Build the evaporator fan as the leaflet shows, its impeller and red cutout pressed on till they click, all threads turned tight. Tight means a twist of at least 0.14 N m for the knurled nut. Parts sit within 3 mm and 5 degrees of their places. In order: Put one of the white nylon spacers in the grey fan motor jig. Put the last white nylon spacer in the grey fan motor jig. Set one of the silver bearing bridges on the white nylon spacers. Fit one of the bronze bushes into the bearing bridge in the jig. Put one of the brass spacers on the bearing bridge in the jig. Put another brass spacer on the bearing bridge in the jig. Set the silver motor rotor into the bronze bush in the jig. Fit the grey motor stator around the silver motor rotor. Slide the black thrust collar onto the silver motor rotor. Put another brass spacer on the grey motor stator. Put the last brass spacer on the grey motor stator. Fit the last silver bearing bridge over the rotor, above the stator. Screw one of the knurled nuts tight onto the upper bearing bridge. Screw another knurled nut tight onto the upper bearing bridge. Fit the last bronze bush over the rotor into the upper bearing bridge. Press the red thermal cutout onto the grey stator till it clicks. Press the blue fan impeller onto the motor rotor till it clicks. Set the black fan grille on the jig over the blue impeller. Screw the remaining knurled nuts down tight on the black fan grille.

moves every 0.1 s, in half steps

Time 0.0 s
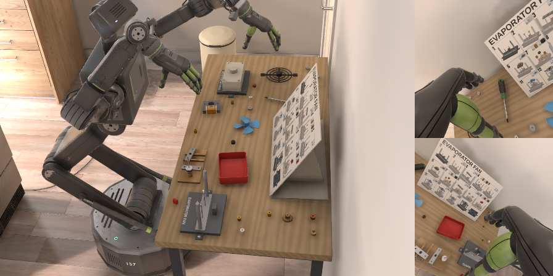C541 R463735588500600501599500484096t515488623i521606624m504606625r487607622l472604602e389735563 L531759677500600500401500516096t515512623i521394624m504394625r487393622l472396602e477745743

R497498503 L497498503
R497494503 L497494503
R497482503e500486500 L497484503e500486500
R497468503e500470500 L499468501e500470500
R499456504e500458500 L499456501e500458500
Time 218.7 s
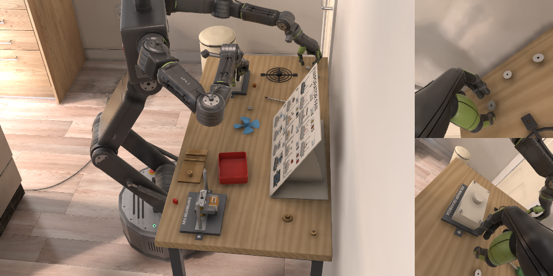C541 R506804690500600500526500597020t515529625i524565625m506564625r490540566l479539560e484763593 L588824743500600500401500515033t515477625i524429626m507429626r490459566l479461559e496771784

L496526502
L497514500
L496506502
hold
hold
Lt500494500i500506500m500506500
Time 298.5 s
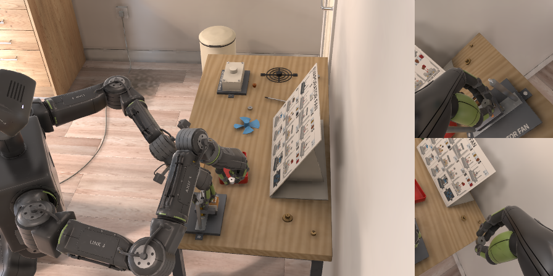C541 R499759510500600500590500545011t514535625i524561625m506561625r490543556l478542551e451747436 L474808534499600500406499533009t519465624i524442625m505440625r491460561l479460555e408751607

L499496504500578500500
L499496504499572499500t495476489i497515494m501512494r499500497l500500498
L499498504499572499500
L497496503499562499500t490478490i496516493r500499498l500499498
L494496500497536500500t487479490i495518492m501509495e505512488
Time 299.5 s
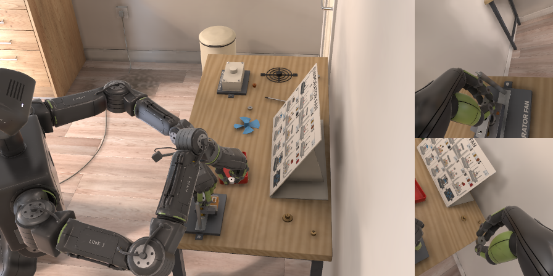C541 R499759510500600500590500545011t514535625i524561625m506561625r490543556l478542551e451746435 L474808534500600499449501586004t523462623i526444625m505442624r490458556l478458551e408756607

Lt487481492i495512495m501508496
Lt494492497i498505498m501504498
L500496503501500499500t501500500i501500500m500499500
L500496503501478499500t501502500i502498500m499498500
L499496501500448500500t500504500i501496500m499496500
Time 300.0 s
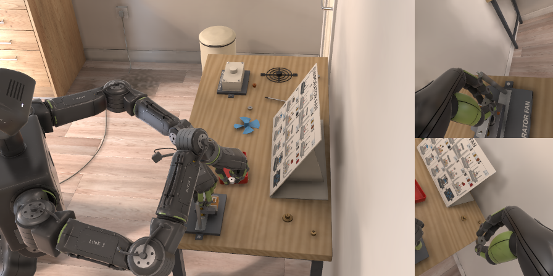C541 R499760510500600500590500545011t514535625i524561625m506561625r490543556l478542551e451746436 L474808534500600500444500583008t524464623i527442625m505440625r490458556l478458551e407755608

L499496501500432500500t495507500i500491499m500493500r500502503l500501501
L497496500500430500500t492509501i498491500m501495501r500502506l501502505
Re500500500 L496498499500426500500t493505501i497493500m502497501r500501505l500502504e508498486
L496498499500418500500t495498501i497502501m502502501r500500507l501502507
L499498499499412499500t497494500i499511500m501507500
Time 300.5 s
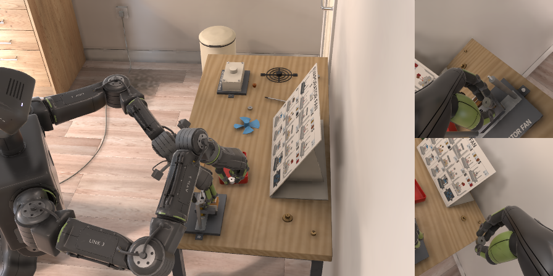C541 R499759510500600500590500545011t514535625i524561625m506561625r490543556l478542551e451746435 L474808534500600500404499529024t516472624i524432625m506434626r490460562l478461556e409750606

L497498497499410499500t499494500m500506500
L496498499500438500500t500495500i500506500m500506500
L496498499500474500500t501496499i499502499m500503499
Lt503485495i498506497m499509495r500500498l500499499
L496500502500502500500t505474489i498511495m499514492r500500497l500500497
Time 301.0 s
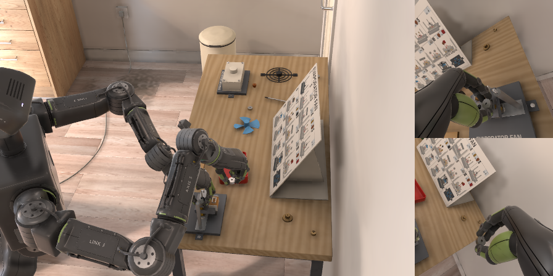C541 R499760510500600500590500545011t514535625i524561625m506561625r490543556l478542551e451746435 L474808534501600500401500485014t513468624i524440625m507437627r490460565l479461559e412751599

L496498502501532501500t506471488i497514495m498518491l501500497
L497496503501566501500r500500497l501499497
L499496504499584501500m499518491r500500497l501499497e478498545
L499496504499586501500
L499496504499582499500t502473488i498514494m501514492r500500497l500500498
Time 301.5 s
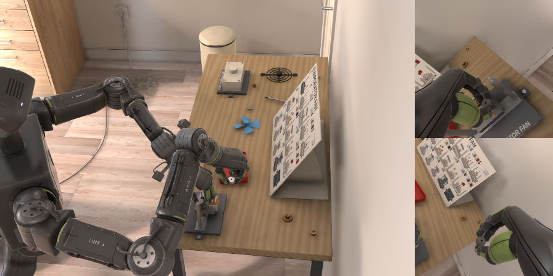C541 R499759510500600500590500545011t514535625i524561625m506561625r490543556l478542551e451746435 L474808534499600500408499540010t519465624i523441626m506441625r490460561l479460554e408751607

L496496502499576499500t498474488m500513493l500500498
L496496499499572499500i498516493m499510495r500499497
L496496499499570499500t492475489i497518493m499509496l500499498
L494496500499548499500
L497496503499522499500t490477490i497513495m500510495r499499499
